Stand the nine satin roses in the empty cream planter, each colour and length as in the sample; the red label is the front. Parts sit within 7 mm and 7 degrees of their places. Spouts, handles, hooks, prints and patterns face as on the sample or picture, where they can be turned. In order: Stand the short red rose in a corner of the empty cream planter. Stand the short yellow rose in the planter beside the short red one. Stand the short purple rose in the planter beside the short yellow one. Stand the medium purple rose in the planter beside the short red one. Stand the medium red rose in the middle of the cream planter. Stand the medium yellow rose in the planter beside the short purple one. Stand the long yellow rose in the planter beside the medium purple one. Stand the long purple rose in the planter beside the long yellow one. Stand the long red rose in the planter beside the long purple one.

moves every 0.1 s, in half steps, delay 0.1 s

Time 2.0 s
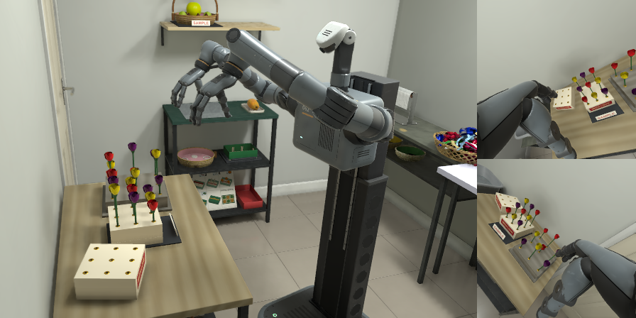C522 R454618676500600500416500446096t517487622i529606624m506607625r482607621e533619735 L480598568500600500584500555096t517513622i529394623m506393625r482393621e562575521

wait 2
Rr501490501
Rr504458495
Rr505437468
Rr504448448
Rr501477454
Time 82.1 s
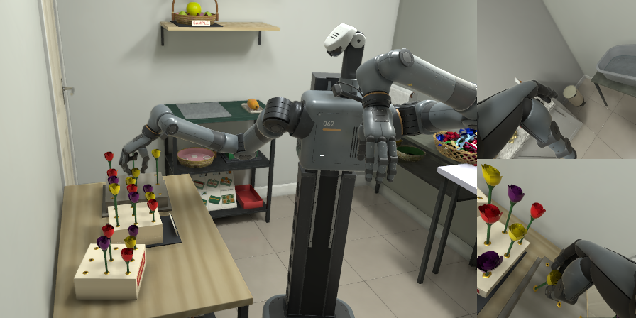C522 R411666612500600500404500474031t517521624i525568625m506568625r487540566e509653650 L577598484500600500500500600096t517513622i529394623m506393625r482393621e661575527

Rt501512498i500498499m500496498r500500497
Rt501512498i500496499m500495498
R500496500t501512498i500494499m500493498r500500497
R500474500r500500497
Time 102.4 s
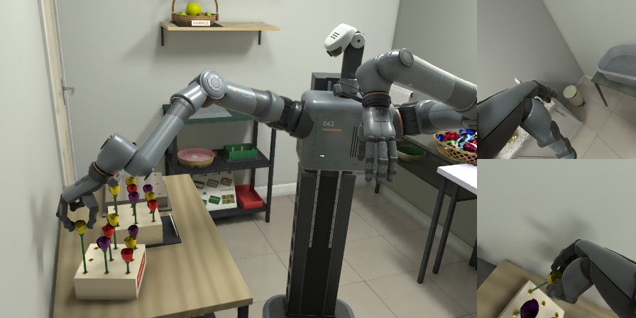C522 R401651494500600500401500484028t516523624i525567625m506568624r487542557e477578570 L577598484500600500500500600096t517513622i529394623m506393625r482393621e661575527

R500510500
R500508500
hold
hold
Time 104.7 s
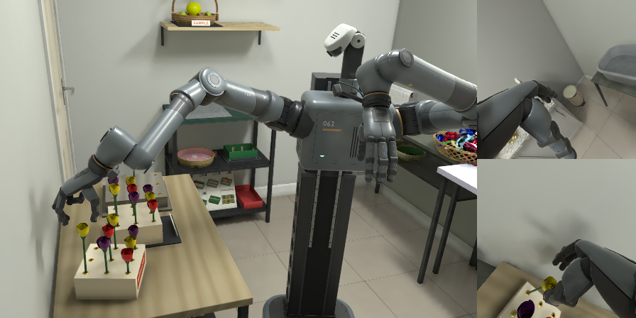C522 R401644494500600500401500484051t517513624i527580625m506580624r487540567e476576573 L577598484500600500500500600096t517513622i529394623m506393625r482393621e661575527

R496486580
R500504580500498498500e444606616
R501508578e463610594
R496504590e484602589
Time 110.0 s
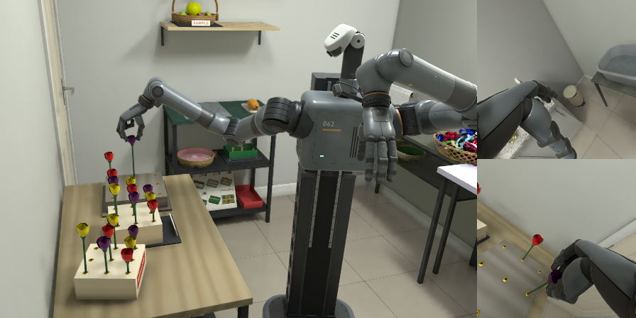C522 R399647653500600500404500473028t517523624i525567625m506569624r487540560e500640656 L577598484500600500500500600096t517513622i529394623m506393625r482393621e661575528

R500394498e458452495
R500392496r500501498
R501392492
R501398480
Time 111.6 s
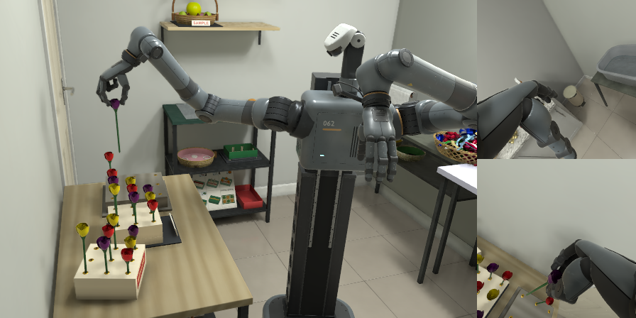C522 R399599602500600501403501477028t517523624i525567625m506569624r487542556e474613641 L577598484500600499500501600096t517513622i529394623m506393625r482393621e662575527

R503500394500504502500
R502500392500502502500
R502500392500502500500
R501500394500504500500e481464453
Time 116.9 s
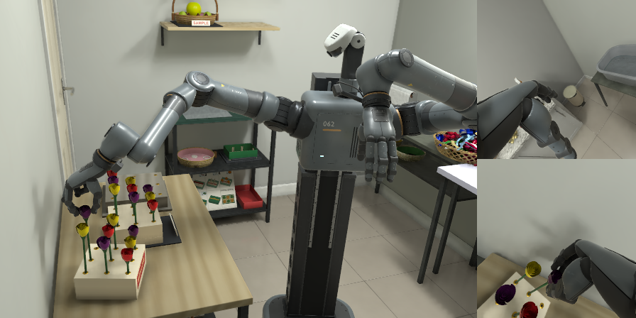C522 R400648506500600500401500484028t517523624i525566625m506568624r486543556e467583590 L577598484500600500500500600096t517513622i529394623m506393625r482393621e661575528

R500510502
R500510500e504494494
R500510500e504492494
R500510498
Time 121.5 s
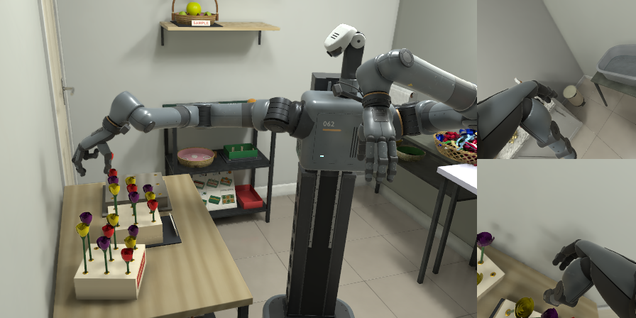C522 R394640553499600499402499480051t516513624i527580625m506581625r487540567e469617629 L577598484500600500500500600096t517513622i529394623m506393625r482393621e661575528

R487504599500496498500
R487504601500496498500
R485504601e530536528
R485504601502498500500e528532524
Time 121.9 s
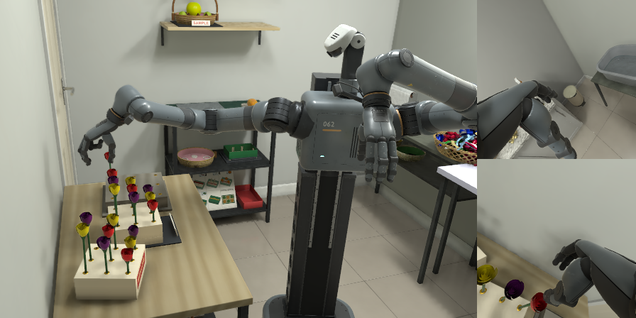C522 R391641575500600499403500477051t516513624i527580625m506581625r487540567e476625639 L578598484500600500500500600096t517513622i529394623m506393625r482393621e661575528

R485506599502496500500
R485504601
R487502603500498500500e521522514
R487504601e517520509
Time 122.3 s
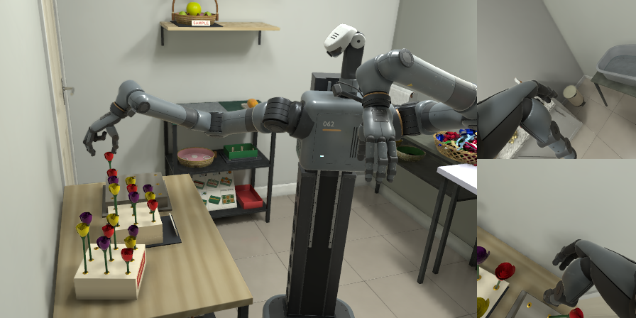C522 R388642598500600500403500475051t516513624i527580625m506581625r487540567e482630645 L577598484500600500500500600096t517513622i529394623m506393625r482393621e661575528

R485508599500498500500e517506515
R485510593
R488514581
R492526554
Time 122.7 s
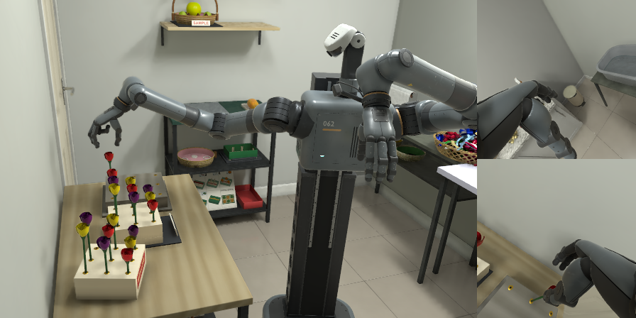C522 R384644622500600500404500473051t516513624i527580625m506581625r487540567e486633648 L577598484500600500500500600096t517513622i529394623m506393625r482393621e661575527

R496534526
R499524508
hold
R500498500
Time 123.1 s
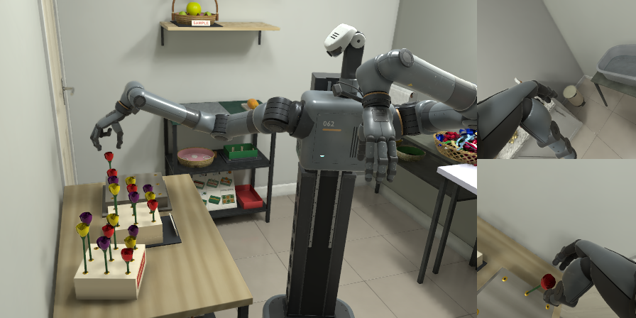C522 R384649627500600500404500473051t516513624i527580625m506581625r487540567e488634649 L577598484500600500500500600096t517513622i529394623m506393625r482393621e661575527

hold
R500502500t500504500i500496500m500497500
R500520498t500505500i500495500m500495500
R500538498t500505500i500495500m500495500
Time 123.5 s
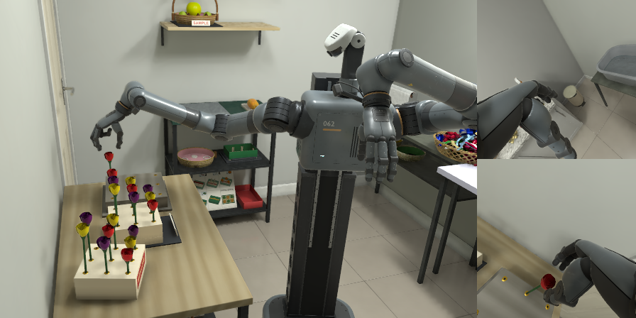C522 R384650627500600500404500474048t516514624i526578625m506579625r487540567e488634649 L578598484500600500500500600096t517513622i529394623m506393625r482393621e661575527

R500538498t500505500i499494500m500495500
R500528500t500504500i499494500m500495500
R500514500t500504500i499494500m500495500
Rt500505500i499493500m500495500
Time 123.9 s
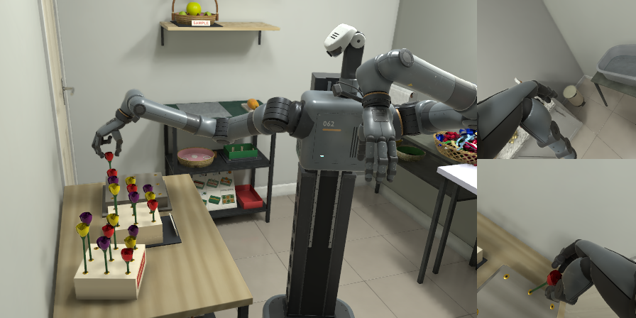C522 R383657627500600500404500473035t516520624i526571625m506573625r487540567e489637648 L577598484500600500500500600096t517513622i529394623m506393625r482393621e661575527

Rt500505500i499493500m500495500
Rt500501500i500496500m500495500
Rt501503499i500497499m500499500
Rt501508498i500496498m500499499r500500499
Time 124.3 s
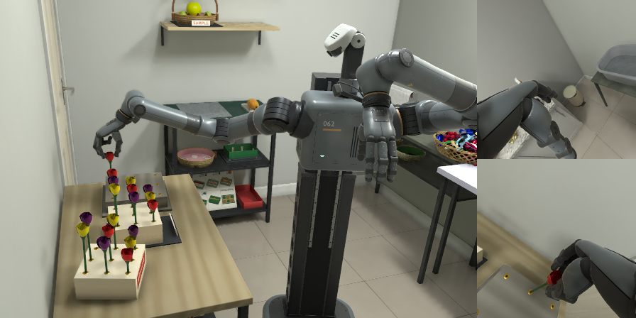C522 R384657627500600500404500473030t516521624i525566626m506568625r487540567e489638648 L578598484500600500500500600096t517513622i529394623m506393625r482393621e661575527

Rt501513497i500495498m500498498r500500497
Rt501513497i499494498m500496498
Rt501512498i499493499r500500497
Rr500500497
R500494500t501511498r500500497
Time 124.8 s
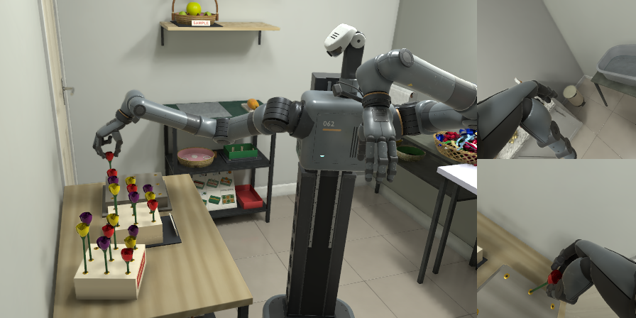C522 R384657627500600500404500473028t516523623i525567625m506569624r487540564e489638648 L577598484500600500500500600096t517513622i529394623m506393625r482393621e661575527

R500472500
R502446500r500500497
R502422498
R502412496e473476486
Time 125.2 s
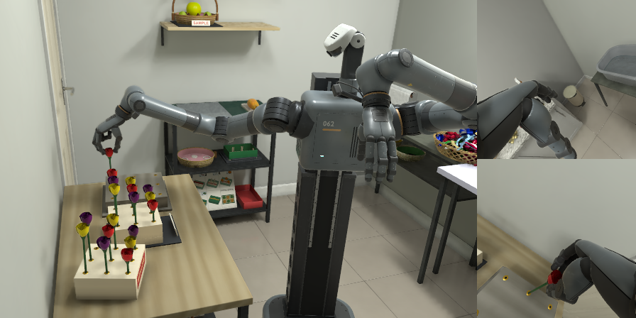C522 R383651627500600500404500474028t516523623i525566625m506569624r487540560e488635649 L577598484500600500500500600096t517513622i529394623m506393625r482393621e661575527

R503422482t502511498r500501498e471482480
R505444460e475484482
R509464430
R514480409r500501499
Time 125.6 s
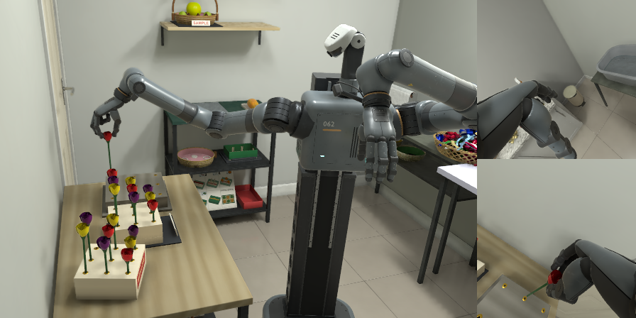C522 R384635623500600500404500474028t516523624i525566625m506569624r487541558e483631646 L578598484500600500500500600096t517513622i529394623m506393625r482393621e661575528

R517488399500502500500
R517492395
R515492395500504500500
R515494397
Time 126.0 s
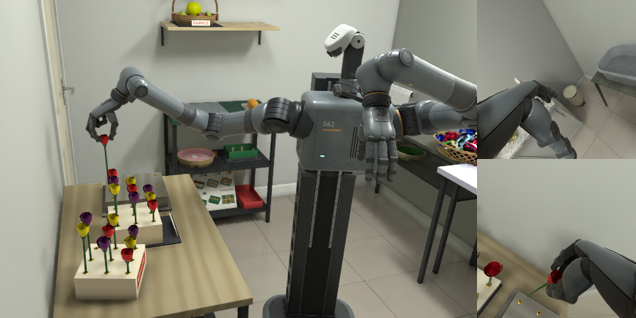C522 R387632601500600500403499475028t516523624i525566625m506569624r487542557e479631640 L578598484500600500500500600096t517513622i529394623m506393625r482393621e661575528

R517494395500504500500e476486468
R517494395500504500500
R517492397500504500500
R515492397498504500500
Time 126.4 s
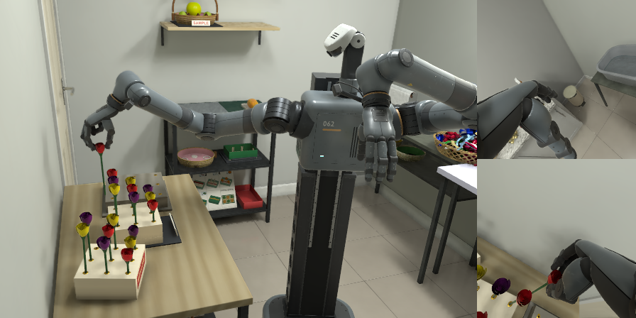C522 R391630578500600500402500478028t516523624i525566625m506569624r487542557e473629633 L577598484500600499500501600096t517513622i529394623m506393625r482393621e661575528

R515494395498504500500
R515494397500504500500e473466452
R517492397500504500500
R517492397
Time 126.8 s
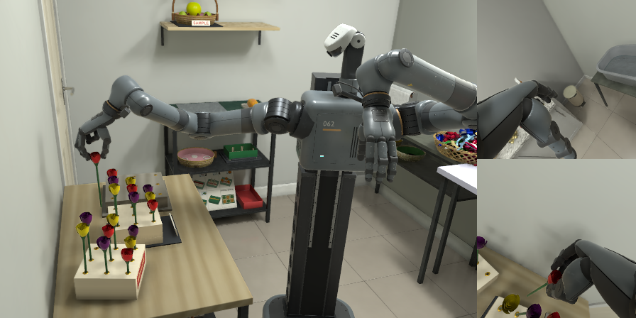C522 R394629555500600501402500481028t516523624i525566625m506569624r487542557e468623622 L577598484500600499500501600096t517513622i529394623m506393625r482393621e661575528

R515494397498502500500
R515498401
R514508415500502500500e489456453
R511520435
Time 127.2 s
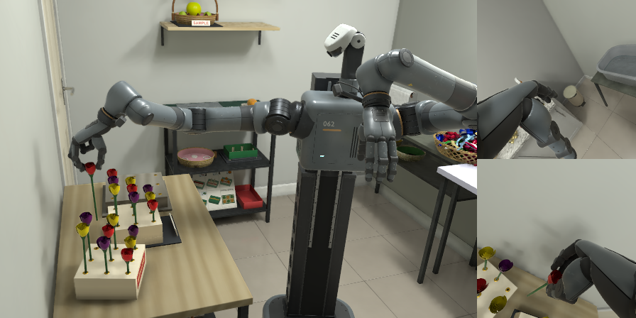C522 R397628532500600500402500483028t516523624i525566625m506569624r487542557e463615609 L577598484500600499500501600096t517513622i529394623m506393625r482393621e661575528

R505534462498500502500
R501540486
R500528498
hold
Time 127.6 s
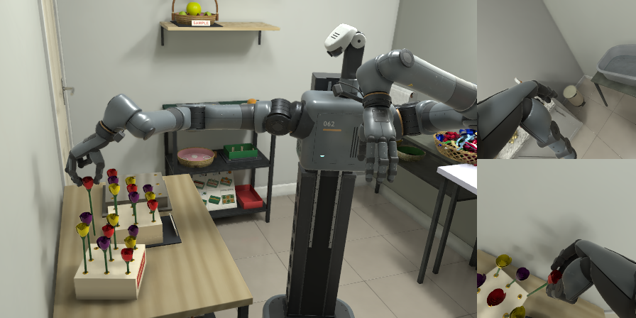C522 R399635522500600501401500483028t516523624i525566625m506569624r487542557e463611605 L578598484500600500500500600096t517513622i529394623m506393625r482393621e661575528

R502502502
hold
R502500500
R502502498
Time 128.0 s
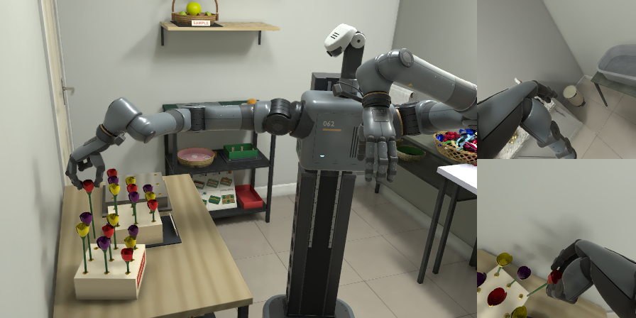C522 R399636522500600500401500483028t516523624i525566625m506569624r487542557e463612605 L577598484500600500500500600096t517513622i529394623m506393625r482393621e661575527

R502506494
R505506492
R505506492
R505506492
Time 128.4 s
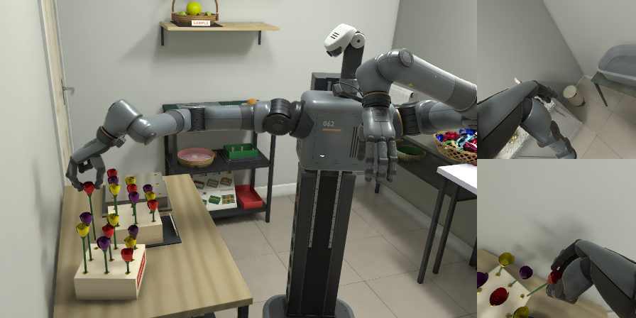C522 R399637521500600500401500483028t516523624i525566625m506569624r487542557e463612605 L577598484500600500500500600096t517513622i529394623m506393625r482393621e661575527

R504508494
R502510496
R502510498
R502510498
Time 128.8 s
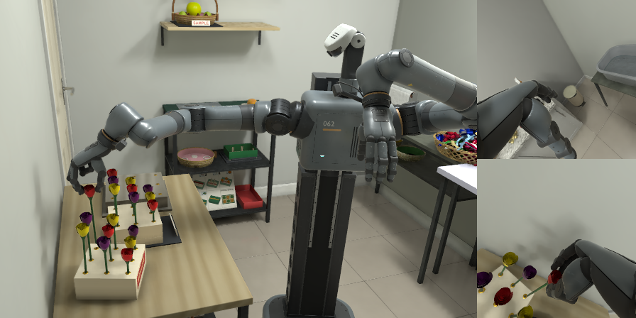C522 R400639520500600500401500483028t516523624i525566625m506569624r487542557e463612604 L577598484500600500500500600096t517513622i529394623m506393625r482393621e661575527

R502510498
R502510498
R500512500
R500512502
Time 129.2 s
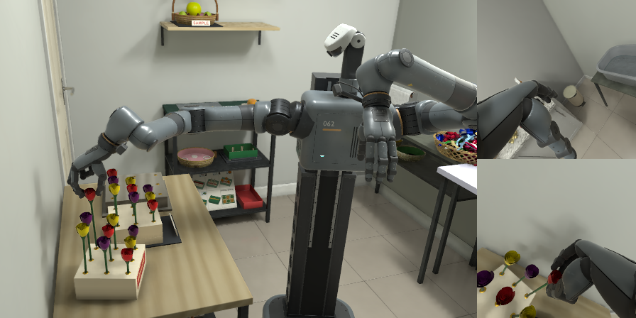C522 R401641519500600500401500483028t516523624i525566625m506569624r487542557e463613604 L577598484500600500500500600096t517513622i529394623m506393625r482393621e661575527

R500510502
R500510500
R500510500
R500510500
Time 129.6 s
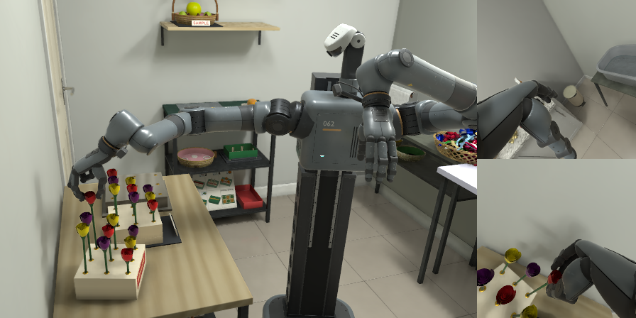C522 R401644519500600500401500483028t516523624i525566625m506569624r487542557e463614605 L577598484500600500500500600096t517513622i529394623m506393625r482393621e661575527

R500510500
R500510500
R502512500
R502512500
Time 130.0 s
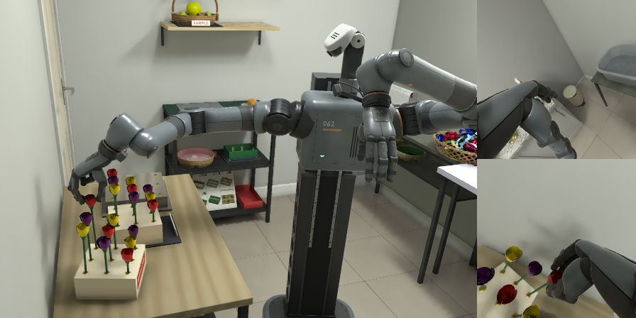C522 R400646519500600500401500483028t516523624i525566625m506569624r487542557e463615605 L577598484500600500500500600096t517513622i529394623m506393625r482393621e661575527

R500510500
R500510500
R500510500e500494504
R500510500e500494504
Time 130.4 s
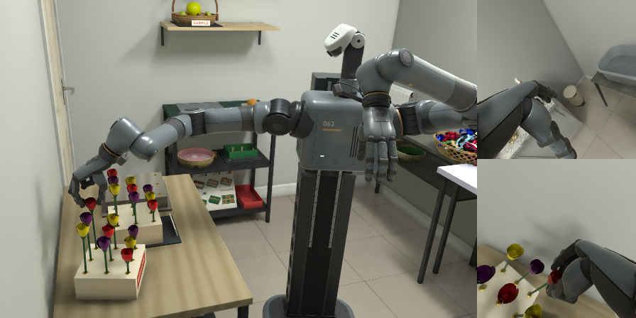C522 R401649519500600500401500483028t516523624i525566625m506569624r487542557e463616605 L577598484500600500500500600096t517513622i529394623m506393625r482393621e661575527

R500510500e500502500
R500512502
R500510500
R502510500
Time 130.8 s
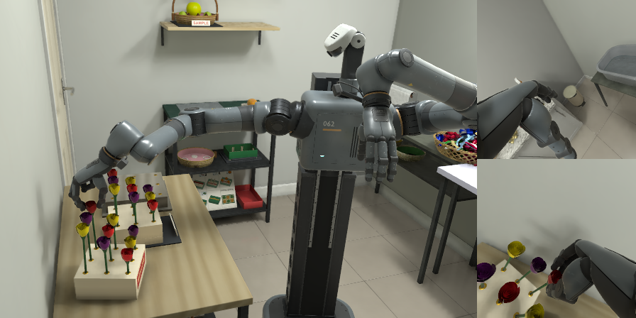C522 R400652519500600500401500483028t516523624i525566625m506569624r487542557e463616606 L577598484500600500500500600096t517513622i529394623m506393625r482393621e661575528

R502510500
hold
hold
Rt501510498i499493498m500496499r500501500
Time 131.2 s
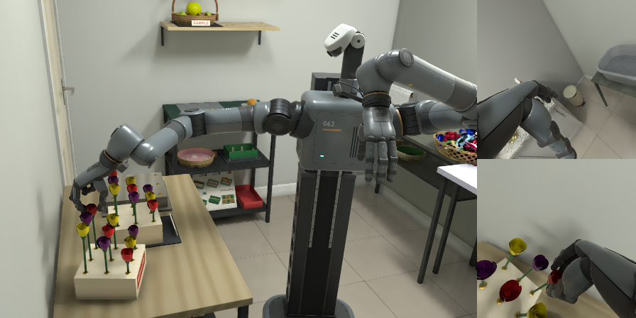C522 R401654519500600500401500483028t516523624i525566625m506569624r487542557e463617606 L577598484500600500500500600096t517513622i529394623m506393625r482393621e661575527

Rt500505499i500496499m500498500
Rt500499500i500501500m500501500r500499500
Rr500499500
Rt500499500i500502500m500502500
Rt500498500i500502500m500502500
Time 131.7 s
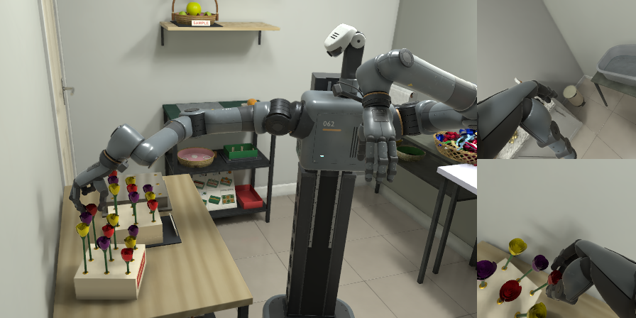C522 R401654519500600500401500483031t516522624i525568625m506570624r487542557e463617606 L577598484500600500500500600096t517513622i529394623m506393625r482393621e661575527

Rt500497500i500503500m500503500
Rt501492500i501511500m500509500r500499504
Rt501492500i501512499m500509500r500498506
Rt500495500i501509499r500498506
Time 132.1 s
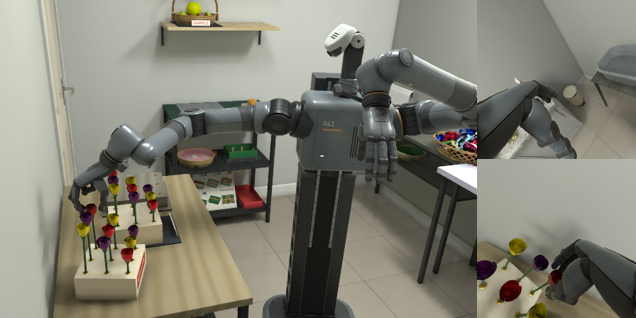C522 R401654519500600500401500483039t516518624i526572625m506574624r487542557e463617606 L577598484500600500500500600096t517513622i529394623m506393625r482393621e661575527

Rt500498500i500503499r500500506
Rr500500504
hold
R500490500r500500501
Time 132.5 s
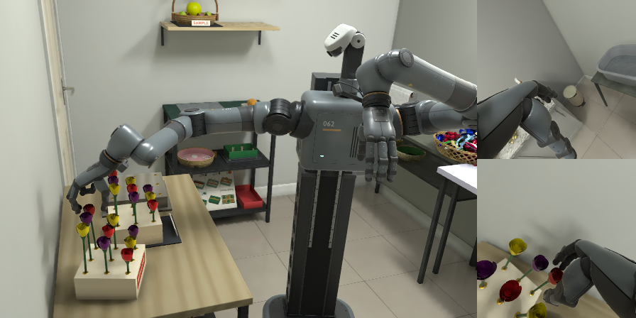C522 R401654519500600500401500483051t517513624i527581624m506581624r487540565e463617606 L577598484500600500500500600096t517513622i529394623m506393625r482393621e661575527

R500476500r500500501
R502456500
R504434500
R514420501
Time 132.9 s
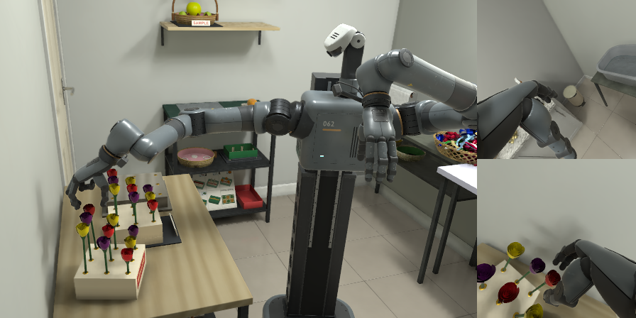C522 R401648519500600500401500483051t517513624i527580624m506581624r487540566e463615606 L577598484500600500500500600096t517513622i529394623m506393625r482393621e661575527

R530416504
R548428507e499484508
R563448512
R563470512
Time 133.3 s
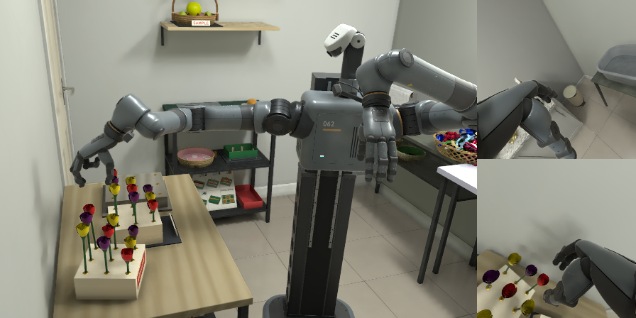C522 R407631520499600500401499483051t517513624i527580624m506581624r487540567e463612605 L577598484500600500500500600096t517513622i529394623m506393625r482393621e661575528

R551486510
R532496504
R512502501
R502502500
